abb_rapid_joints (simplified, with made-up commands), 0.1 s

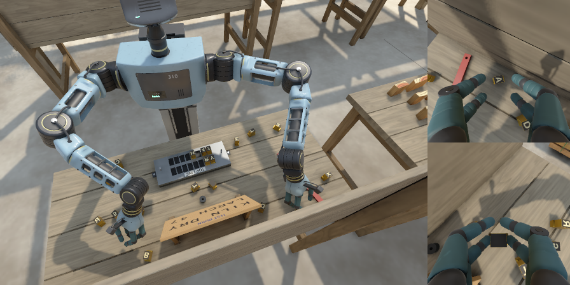R joints 97 24 -116 83 -115 74 15, 614 -177 975, 44 -34 -83, -61 -79 0, 7, tips 19 -14 129, 19 10 127, -19 20 131, -19 -20 130. L joints 106 69 -120 93 -115 62 -17, 564 469 994, 39 31 -87, 64 -77 1, 41, tips 19 29 131, 19 -29 131, -19 -29 131, -19 29 131. Torso joints 760. Base. Camera 780 123 1791, -54 5 -84, 11 99 -1
T_ROB_R: MoveAbsJ [97.1,23.8,-115.8,82.9,-115.3,73.7,15.1], v10, fine, tool0;
T_ROB_R: g_MoveTo 7.2;
T_ROB_R: Set_thumb [18.6,-13.7,128.8];
T_ROB_R: Set_index [18.6,9.7,126.9];
T_ROB_R: Set_middle [-18.6,19.5,130.6];
T_ROB_R: Set_ring [-18.6,-20.1,130.5];
T_ROB_L: MoveAbsJ [105.6,68.8,-120.3,92.9,-114.8,61.6,-16.8], v10, fine, tool0;
T_ROB_L: g_MoveTo 41.5;
T_ROB_L: Set_thumb [18.6,28.8,131.2];
T_ROB_L: Set_index [18.6,-28.9,131.2];
T_ROB_L: Set_middle [-18.6,-28.9,130.7];
T_ROB_L: Set_ring [-18.6,29.1,130.9];
Set_torso [760.3];
Set_base [0.0,0.0,0.0];

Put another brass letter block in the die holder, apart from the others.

T_ROB_R: MoveAbsJ [100.6,31.1,-117.8,104.6,-122.9,65.2,6.0], v1000, fine, tool0;
T_ROB_R: g_MoveTo 6.8;
T_ROB_R: Set_thumb [18.6,-13.5,128.6];
T_ROB_R: Set_index [18.6,9.4,126.8];
T_ROB_R: Set_middle [-18.6,9.4,127.4];
T_ROB_R: Set_ring [-18.6,-9.7,127.2];
T_ROB_L: MoveAbsJ [101.7,62.9,-121.6,86.0,-118.3,62.0,-4.5], v300, fine, tool0;
T_ROB_L: g_MoveTo 41.3;
T_ROB_L: Set_thumb [18.6,28.9,131.2];
T_ROB_L: Set_index [18.6,-29.1,131.2];
T_ROB_L: Set_middle [-18.6,-29.2,130.7];
T_ROB_L: Set_ring [-18.6,29.4,130.9];
Set_torso [761.3];
Set_base [-0.1,0.0,0.0];
